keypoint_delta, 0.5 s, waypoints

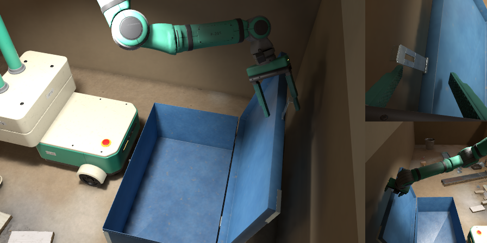R 322 828 787, 35 76 -55, -83 53 20, 90. Camera 1503, 0 75 66, 100 0 0

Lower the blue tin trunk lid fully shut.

R501545495485512507520490498
